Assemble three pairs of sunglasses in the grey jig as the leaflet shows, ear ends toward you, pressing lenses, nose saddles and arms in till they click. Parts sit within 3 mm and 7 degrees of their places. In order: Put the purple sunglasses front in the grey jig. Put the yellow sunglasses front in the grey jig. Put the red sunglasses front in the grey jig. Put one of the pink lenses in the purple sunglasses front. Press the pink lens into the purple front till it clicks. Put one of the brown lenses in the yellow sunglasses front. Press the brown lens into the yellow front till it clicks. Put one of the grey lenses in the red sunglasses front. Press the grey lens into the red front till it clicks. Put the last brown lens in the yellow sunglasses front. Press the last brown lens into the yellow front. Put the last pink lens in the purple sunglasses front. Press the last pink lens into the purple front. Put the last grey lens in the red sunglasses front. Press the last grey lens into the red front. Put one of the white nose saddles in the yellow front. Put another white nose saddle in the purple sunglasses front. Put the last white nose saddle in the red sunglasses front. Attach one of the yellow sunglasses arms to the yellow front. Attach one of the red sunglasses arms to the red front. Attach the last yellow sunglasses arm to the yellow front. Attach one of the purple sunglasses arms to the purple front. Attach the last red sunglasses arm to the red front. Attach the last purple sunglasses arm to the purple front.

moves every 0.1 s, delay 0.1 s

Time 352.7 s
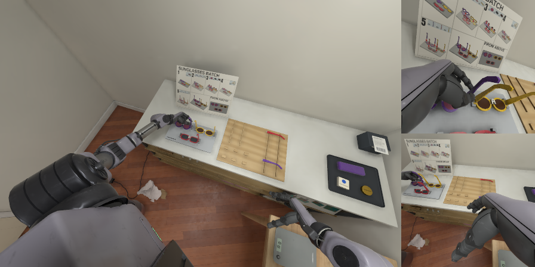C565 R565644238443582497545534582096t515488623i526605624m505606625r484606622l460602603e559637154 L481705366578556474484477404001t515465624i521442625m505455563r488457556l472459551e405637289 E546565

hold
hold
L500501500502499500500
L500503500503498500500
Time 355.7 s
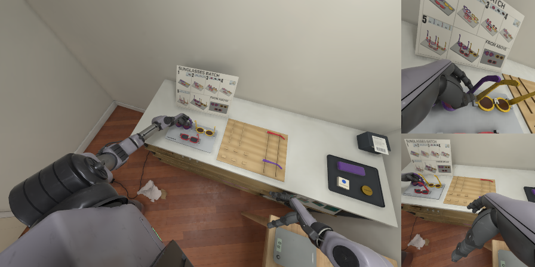C565 R565644238443582497545534582096t515488623i526605624m505606625r484606622l460602603e559637154 L482708366579557476486480403000t514464624i521443625m505455562r488457555l472460551e408639288 E546565

L500499500
L500499500t500500499i500500499
Lt500501500i500499500
Lt501505500i501495500m500500501r500500501
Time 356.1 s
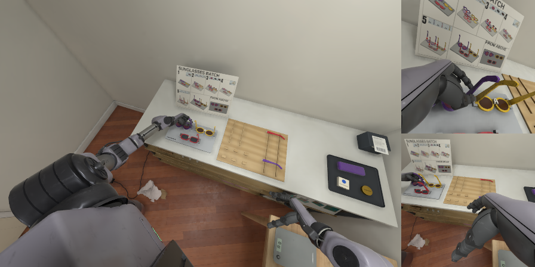C565 R565644238443582497545534582096t515488623i526605624m505606625r484606622l460602603e559637154 L482708366579557476486480403004t514466624i522441625m505455562r488457555l472460551e408639288 E546565

Lt501507500i501493500m500501505r500502505l500501504
Lt501505500i500495500m500502507r500503506l500501505
Li500498500m500502508r500502507l500501505
L496498501t500502500i500498500m500500506r500501505l500501504
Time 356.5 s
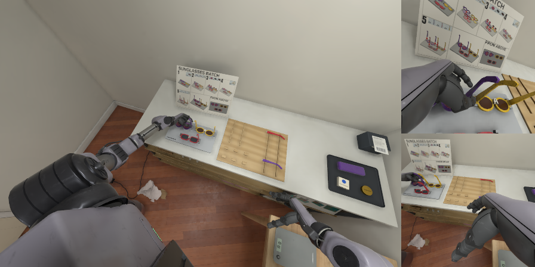C565 R565644238443582497545534582096t515488623i526605624m505606625r484606622l460602603e559637154 L482708366579557476486480403012t515472624i522435625m505457568r489460561l473461555e408639288 E546565

L487495504t500502501m500499504r500500504l500501504
L479486507500499502500
L478473508500498505500m500500502
L484470508500497510500r500500501
